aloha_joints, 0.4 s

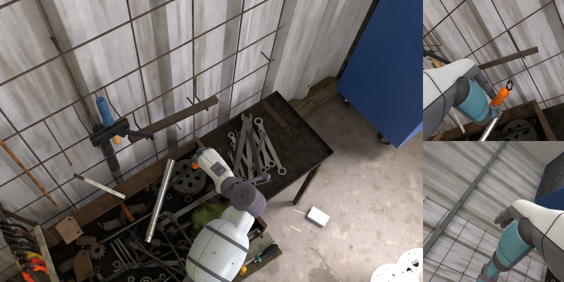R joints 77 37 -25 135 -140 65 -55, 645 -29 833, 32 95 -1, 95 -32 -3, 119, tips 21 -14 152, 30 130 154, 6 130 155. L joints 20 34 -9 117 -32 -81 75, 634 480 240, 35 39 -85, -48 -70 -52, 5, tips 21 -40 152, 25 -75 154, 9 -56 79. Torso joints 476. Camera 60 396 1495, 46 5 -89, 16 -99 3
[0.347, 0.588, -0.161, 2.036, -0.553, -1.410, 1.308, 0.04, 0.021, -0.040, 0.152, 0.025, -0.075, 0.154, 0.009, -0.056, 0.079, 1.345, 0.649, -0.438, 2.353, -2.449, 1.139, -0.964, 1.00, 0.021, -0.014, 0.152, 0.030, 0.130, 0.154, 0.006, 0.130, 0.155, 0.476]

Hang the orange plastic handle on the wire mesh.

[0.199, 0.563, 0.063, 2.147, -0.549, -1.465, 1.483, 0.00, 0.026, -0.061, 0.145, 0.028, -0.055, 0.147, 0.009, -0.056, 0.079, 1.345, 0.649, -0.438, 2.354, -2.451, 1.140, -0.962, 1.00, 0.021, -0.014, 0.152, 0.030, 0.130, 0.154, 0.006, 0.130, 0.155, 0.476]
